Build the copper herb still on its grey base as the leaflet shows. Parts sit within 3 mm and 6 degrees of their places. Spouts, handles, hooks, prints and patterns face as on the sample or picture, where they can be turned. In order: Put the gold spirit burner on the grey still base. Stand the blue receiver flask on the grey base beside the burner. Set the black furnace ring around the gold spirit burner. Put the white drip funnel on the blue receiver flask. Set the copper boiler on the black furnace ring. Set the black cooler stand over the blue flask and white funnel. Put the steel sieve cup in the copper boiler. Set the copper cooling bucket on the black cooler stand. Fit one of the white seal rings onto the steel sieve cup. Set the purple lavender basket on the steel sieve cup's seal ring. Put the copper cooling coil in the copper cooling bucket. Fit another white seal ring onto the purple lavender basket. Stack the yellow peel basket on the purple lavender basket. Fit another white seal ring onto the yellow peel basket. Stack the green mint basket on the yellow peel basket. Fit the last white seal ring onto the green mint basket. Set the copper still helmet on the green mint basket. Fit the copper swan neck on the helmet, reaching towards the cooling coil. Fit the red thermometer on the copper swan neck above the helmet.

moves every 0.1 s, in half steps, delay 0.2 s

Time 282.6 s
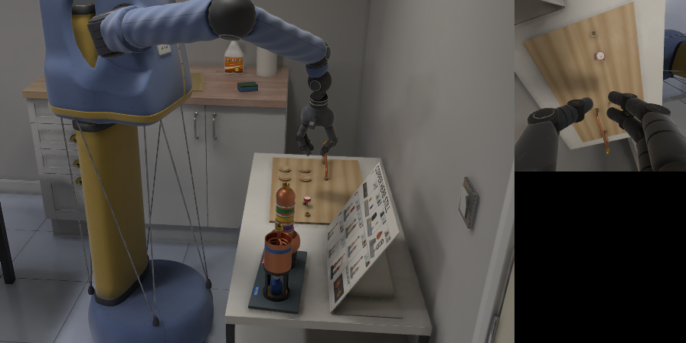C526 R555699710504598520407496536023t500476676i515523678m485523678e488569622

R531534601505476494500e560538566
R532534603505478494500e557534569
R532534603505480494500e554536572
R529536600504484495500e551540572
R527540593503488497500e547542571
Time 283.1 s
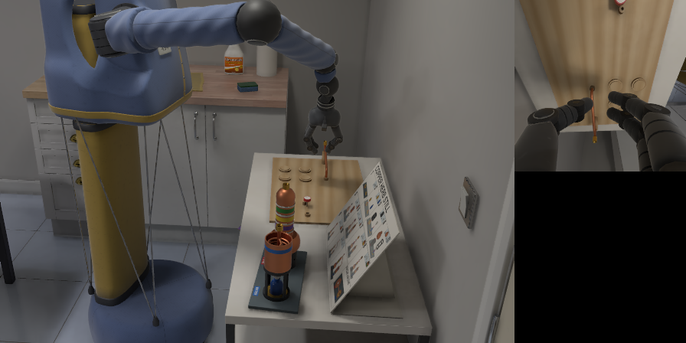C526 R564709737502597525401498514023t500476676i515523678m485522678e504577641

R522540575503494497500e538542560
R515538553e527538545
R507526528501500498500
R501516511
hold
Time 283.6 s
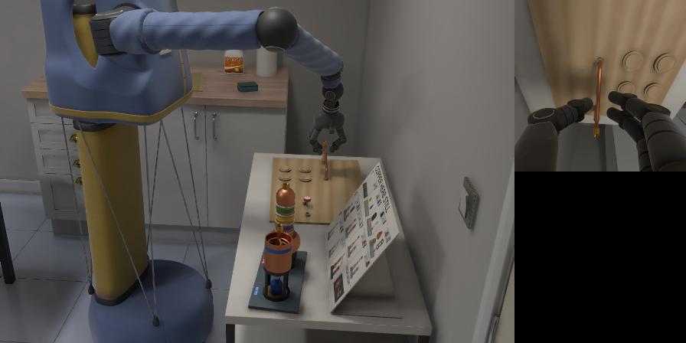C526 R571720756501596527400499507023t500476676i515523678m485522678e513586656

hold
R500498503
hold
hold
hold
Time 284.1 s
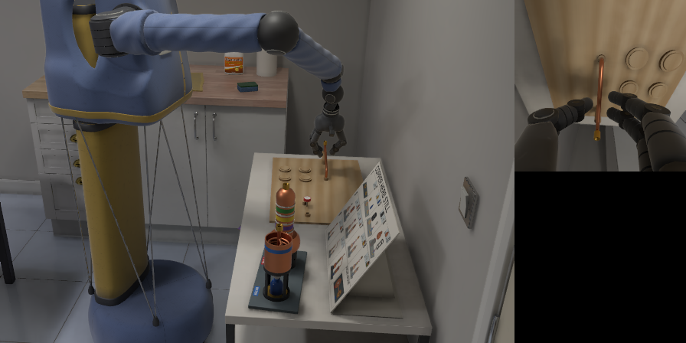C526 R571721757502596528400500506023t500476676i515523678m485522678e513586656

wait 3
R499498502
hold
hold
R499498502
hold
R499500502
R499508502
R499520502
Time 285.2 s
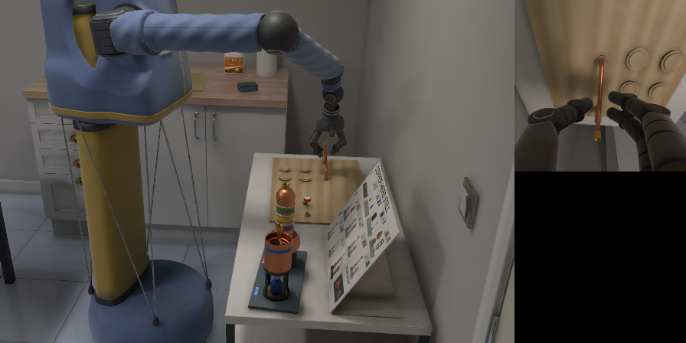C526 R571721756502596528400500507023t500476676i515523678m485522678e513587655

R499530502
R497534503
R497528503
R499514502
R499504502
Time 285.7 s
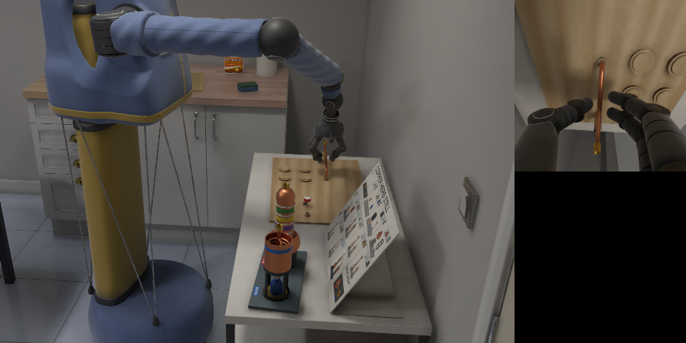C526 R571729757501596528400500506023t500476676i515523678m485522678e514592656

hold
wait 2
Rt500505500i500495500m500496500
hold
R499498502t500505500i500495500m500495500
Rt500505500i500495500m500495500
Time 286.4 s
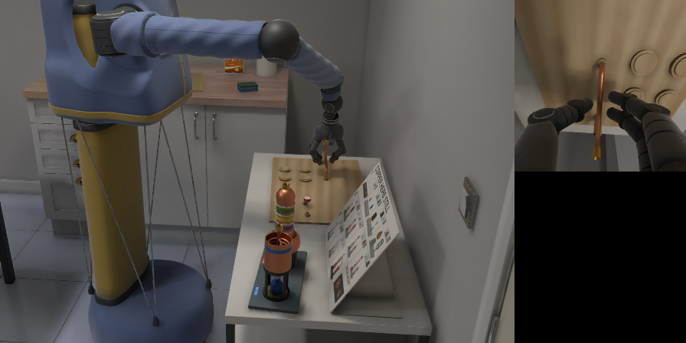C526 R571730756502596528400500506019t500478677i515521678m485521678e514592656

Rt500505500i500495500m500496500
Rt500505500i500495500m500495500
Rt500505500i500495500m500495500
Rt500499500i500500499m500495500
Rt500505497i500496498m500497498
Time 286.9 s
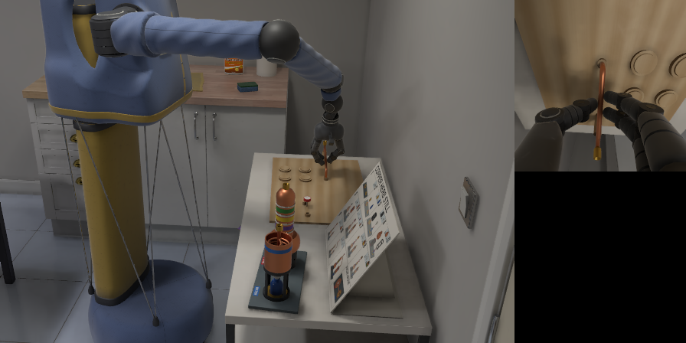C526 R571730756502596528400500507006t500485677i515514678m485515678e514592656

Rt500514493i500489495m500491495
Rt500523489i500483493m500486493
Rt500523489i500482493m500484493
hold
Rm500483493
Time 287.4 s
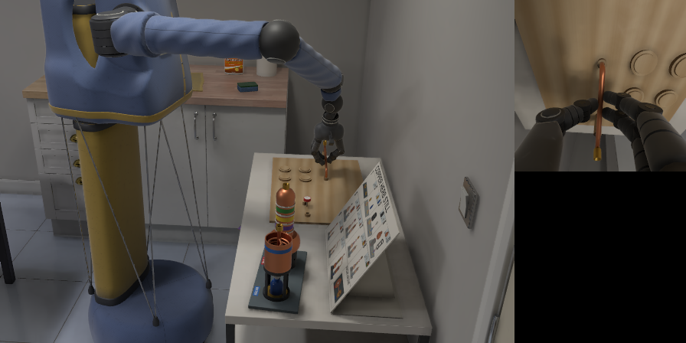C526 R571730756502596528400500506003t500487676i515513677m485513677e514593656

Ri500482492
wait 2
R499488502
R499476502
R498466499
R494462492
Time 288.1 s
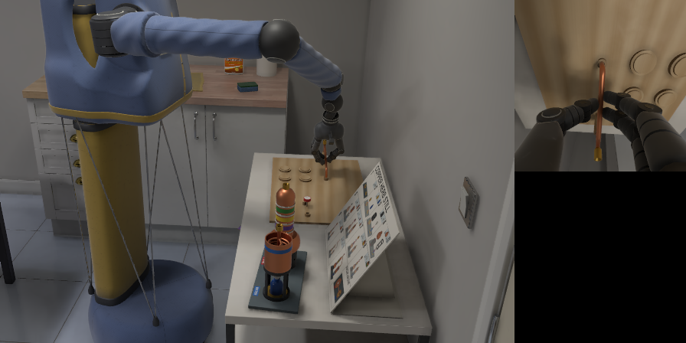C526 R571728756502596528400500507003t500487676i515513678m485513677e514591656

R488456471e483464471
R481450446e471462451
R475446425e459460432
R473446412e451460425
R471448408
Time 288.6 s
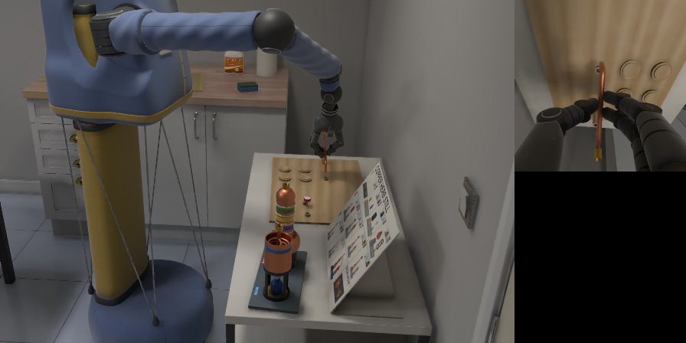C526 R567716745502596528400500507003t500487676i515513678m485513677e507581645

R471448408499500502500
R470450410
R470450410499502502500e439466433
R471450408e435464435
R470450407500502503500e434466439
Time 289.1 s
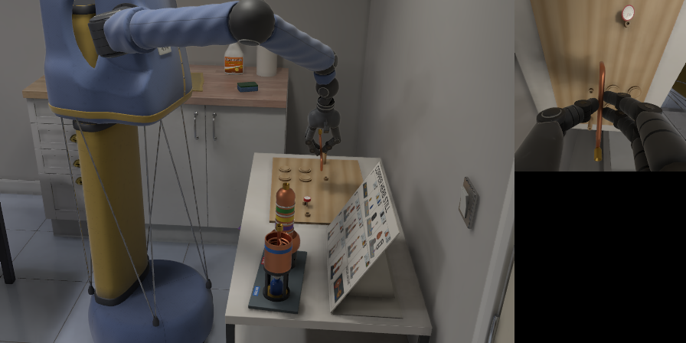C526 R560704723502596528400500507003t500487676i515513678m485513677e495573629

R470452407e432472441
R473452407499502502500e433472446
R471452406497502503500e433472452
R471450408e430474452
R471452408499502502500e429478454
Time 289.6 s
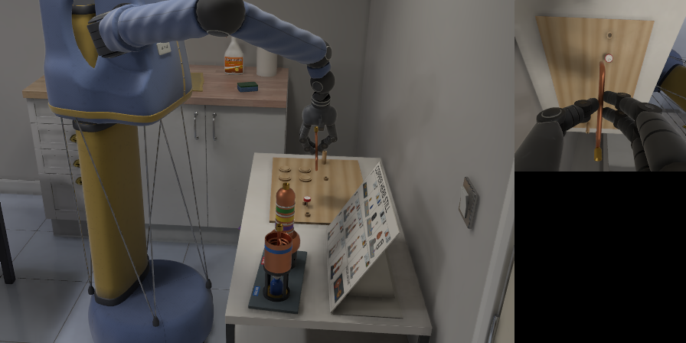C526 R552690694502596528400499509003t500487676i515513678m485513677e472562609

R470452407499502502500e428478458
R471452406499502502500e429480462
R470452407499502502500e431482466
R471452408499502502500e433486468
R471452408e434514460
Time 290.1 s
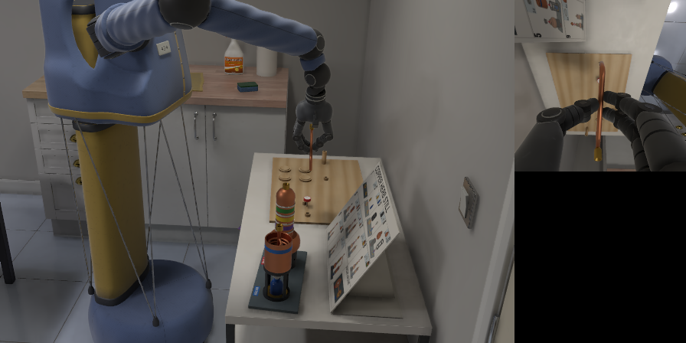C526 R544678669502596528401499511003t500487676i515513678m485513677e451556597

R473452407499502502500e437518463
R470456404e442506473
R471456406497502503500e445492481
R471456406e448490484
R468458406497502503500e451490486
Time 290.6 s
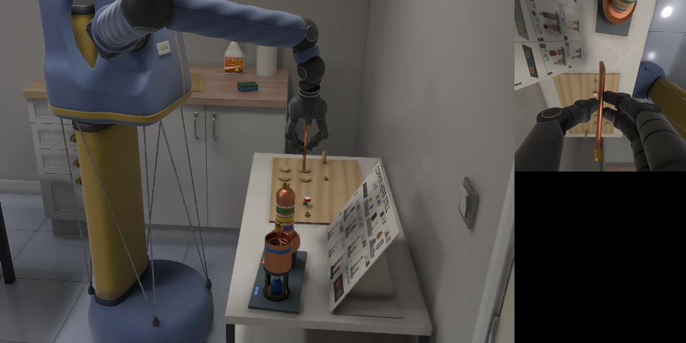C526 R536667643502596528401498513003t500487676i515513678m485513677e433556588

R468460403e452492488
R469464401499502502500e458494490
R471468400499502502500e463496491
R469472399e468496494
R469478399497502503500e473498495
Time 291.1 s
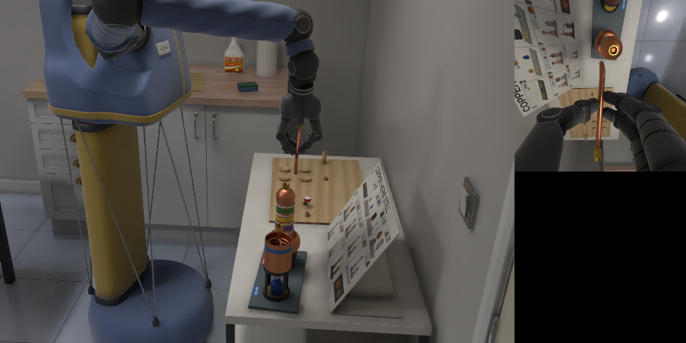C526 R528658619501596528401497515003t500487676i515513678m485513677e421554585

R469488399e480500496
R469500399e484506494
R471522406e491516492
R473544418497502500500e498526490
R482554447e505528491
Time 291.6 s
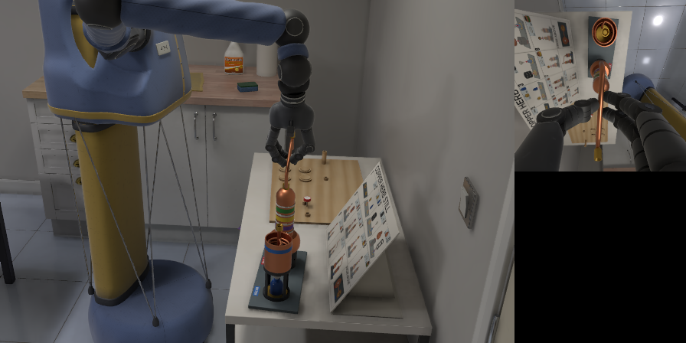C526 R519657589501596528401496516003t500487676i515513678m485513677e411555583

R490554472e508524494
R497544492497500500500e512522495
R497534500
R497520503
R497512503
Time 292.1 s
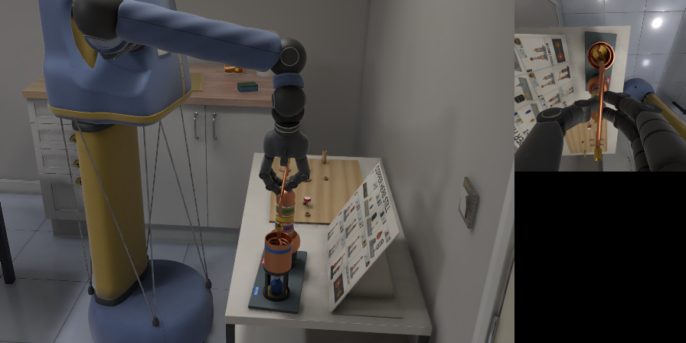C526 R517671581500596527402496517003t500487676i515513678m485513677e411561581

R499504502
hold
R499496504
hold
hold
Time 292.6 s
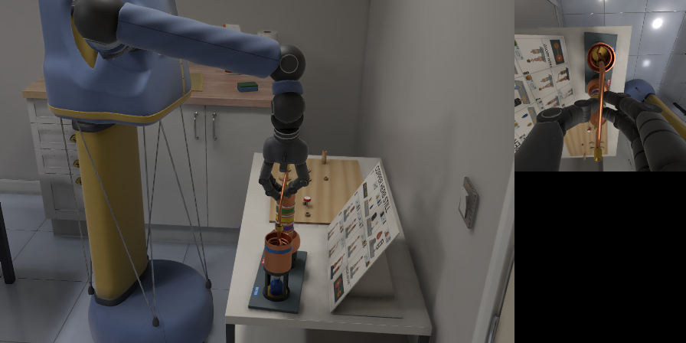C526 R516673581500596527402496517003t500487676i515513678m485513677e411562580

hold
hold
hold
R499494504
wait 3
R499504504502500501500
R499512504
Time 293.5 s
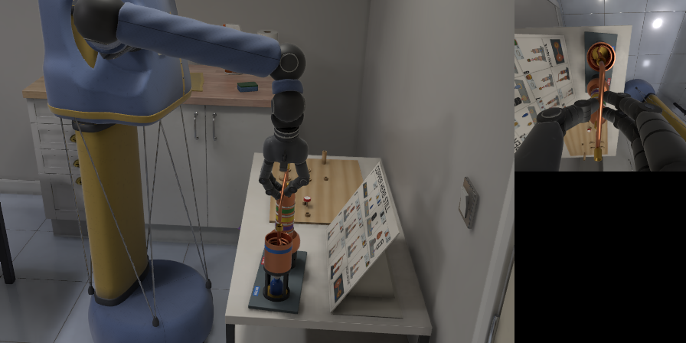C526 R516673581501596527402496517003t500487676i515513678m485513677e411562580

R499516502
R499518502
R497514503
R497508503
hold
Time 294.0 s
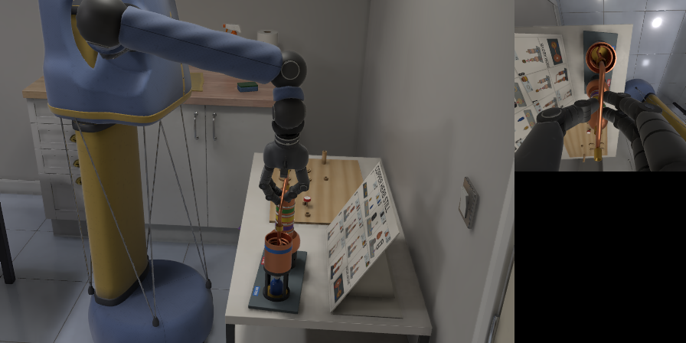C526 R516677581500596527402495517003t500487676i515513678m485513677e412564580

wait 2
Rt500511495i500491496m500491496
Rt500499500i500499500m500499500
Rt500499500i500501500m500501500
Rt500498500i500503500m500503500
Rt500497500i500504500m500504500
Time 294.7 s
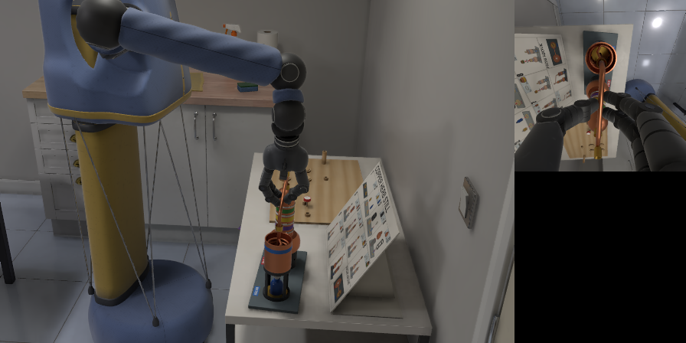C526 R516678581500596527402495517005t500485676i515513678m485514678e412564580

hold
Ri500503500
R499496504t500498500m500501500
R499492504t500498500m500501500
R499484504m500501500
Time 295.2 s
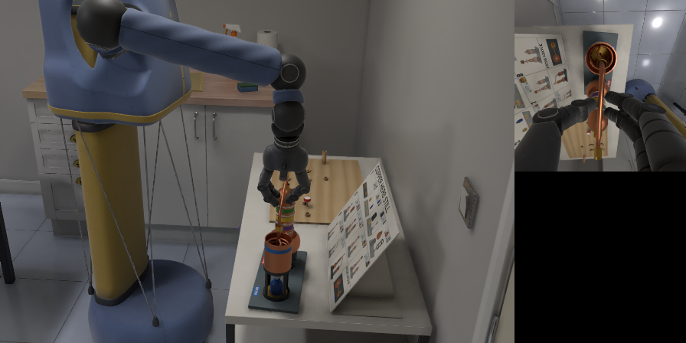C526 R516678581500596527402495517013t500482676i515518678m485518678e412564580

R499476507501500496500
R497472513501500493500t500499500
R494476516501500493500i500501500
R497486513
R499494510
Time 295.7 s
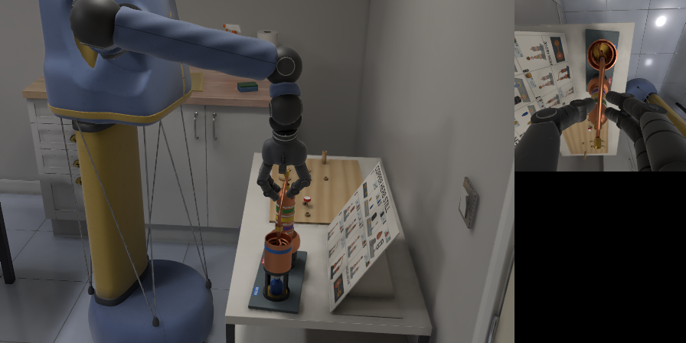C526 R516673583504596528401499517016t500480676i515518678m485519678e408564579

R500496506
R499496504498500499500
hold
hold
Rt500504500i500496500m500495500
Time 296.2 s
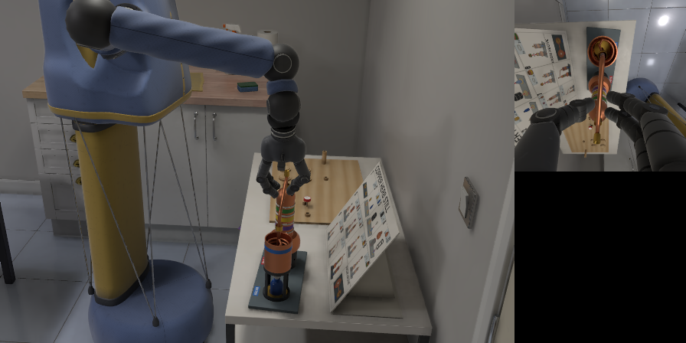C526 R516673583505596527401500517016t500480676i515519678m485519678e406564579

R499496502
Rt500504500i500496500m500495500
R500498503t500504500i500496500m500495500
R499500504t500504500i500496500m500495500e505518497
R499502504t500504500i500496500m500495500e504522495
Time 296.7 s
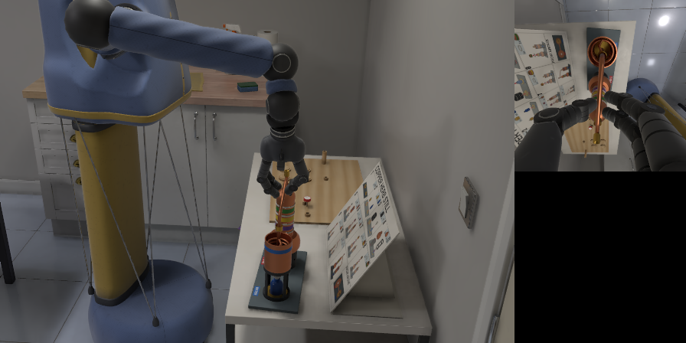C526 R516673583505596528401500517007t500484676i515515678m485513678e407564579

R497508503t500504500i500495500m500495500e504520495
R497514503t500504500i500495500
R498518506t500504500i500495500
R498524506t500504498i500498498m500497498
R498528506i500498498
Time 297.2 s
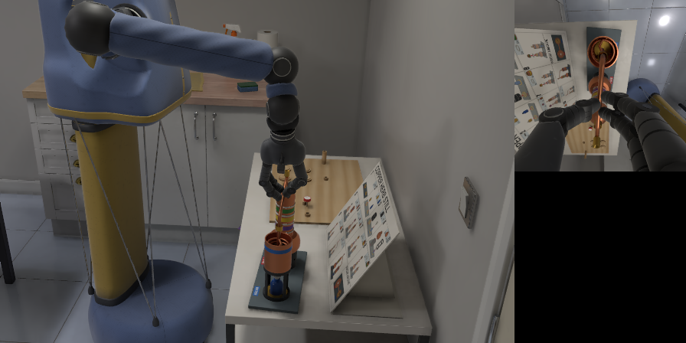C526 R516675583505596528401500517000t500489677i515509678m485508678e407568578

R498532506
R498532506
R498528506
R496518505
R496506502
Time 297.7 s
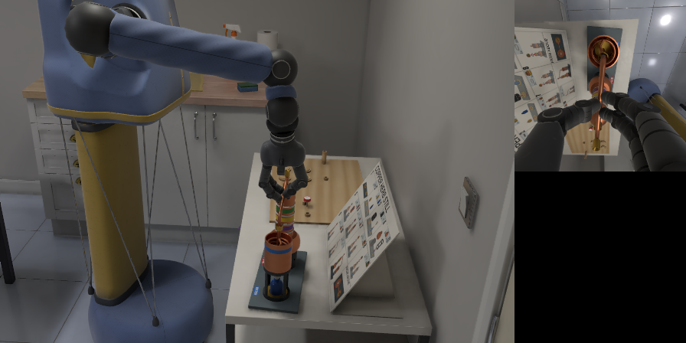C526 R517676584505596528401501517000t500490675i515510677m485508676e407569578

R496496502
R495490503m500496500
R495490503
R496492505500500500500
hold
